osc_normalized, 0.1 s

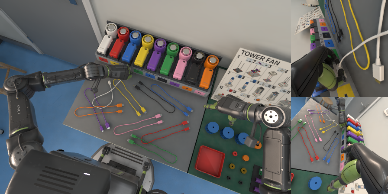R 428 -348 221, 0 1 -100, 29 96 1, 72, tips 15 -12 123, 15 106 124, 6 44 75, -10 40 66, -21 39 60. L 565 121 27, 72 2 -69, 0 100 3, 4, tips 20 -33 107, 19 -60 109, 6 -44 63, -10 -42 56, -22 -42 51. Base. Camera 167 -133 951, 30 10 -95, 35 -94 1

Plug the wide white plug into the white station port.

[0.004, -0.002, -0.002, 0.000, 0.000, 0.000, -0.49, 0.000, 0.000, 0.000, 0.000, 0.000, 0.000, 0.000, 0.000, 0.000, 0.000, 0.000, 0.000, 0.000, 0.000, 0.000, 0.010, 0.004, -0.001, 0.015, -0.002, -0.006, 1.00, 0.000, 0.000, 0.000, 0.000, 0.000, 0.000, 0.000, 0.000, 0.000, 0.000, 0.000, 0.000, 0.000, 0.000, 0.000, 0.000, 0.000, 0.000]
